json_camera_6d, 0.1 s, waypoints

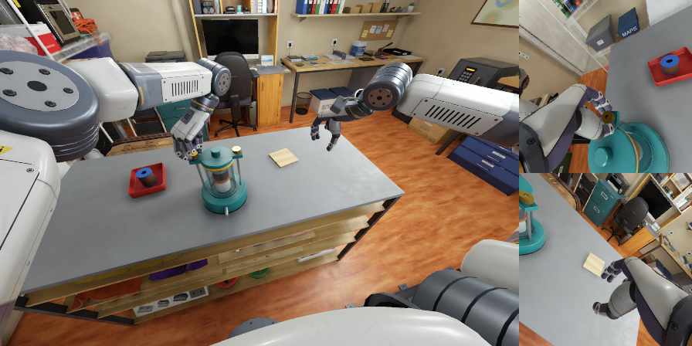R 204 -102 559, 0 71 71, -42 -64 64, 51, tips 15 14 125, 24 79 125, 6 80 125, -10 40 66, -21 40 59. L -206 -63 535, 0 71 71, 73 -48 49, 22, tips 15 -28 125, 24 -65 125, 6 -65 126, -10 -40 66, -21 -39 59. Base. Camera 567, 0 -70 -71
{"right": {"position": [0.204, -0.102, 0.559], "rotation": [-0.906, 0.297, -0.302, -0.423, -0.643, 0.638], "gripper": 0.051, "thumb": [0.015, 0.014, 0.125], "index": [0.024, 0.079, 0.125], "middle": [0.006, 0.080, 0.125], "ring": [-0.010, 0.040, 0.066], "little": [-0.021, 0.040, 0.059]}, "left": {"position": [-0.206, -0.063, 0.535], "rotation": [-0.687, -0.515, 0.512, 0.726, -0.485, 0.487], "gripper": 0.022, "thumb": [0.015, -0.028, 0.125], "index": [0.024, -0.065, 0.125], "middle": [0.006, -0.065, 0.126], "ring": [-0.010, -0.040, 0.066], "little": [-0.021, -0.039, 0.059]}, "base": [0.000, 0.000, 0.000]}

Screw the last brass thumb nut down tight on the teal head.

{"right": {"position": [0.204, -0.102, 0.559], "rotation": [-0.906, 0.297, -0.302, -0.423, -0.643, 0.638], "gripper": 0.050, "thumb": [0.015, 0.014, 0.124], "index": [0.024, 0.079, 0.125], "middle": [0.005, 0.081, 0.125], "ring": [-0.010, 0.040, 0.066], "little": [-0.022, 0.040, 0.060]}, "left": {"position": [-0.206, -0.063, 0.536], "rotation": [-0.607, -0.564, 0.560, 0.794, -0.428, 0.431], "gripper": 0.004, "thumb": [0.016, -0.044, 0.120], "index": [0.022, -0.057, 0.124], "middle": [0.006, -0.056, 0.123], "ring": [-0.010, -0.040, 0.063], "little": [-0.021, -0.040, 0.057]}, "base": [0.000, 0.000, 0.000]}
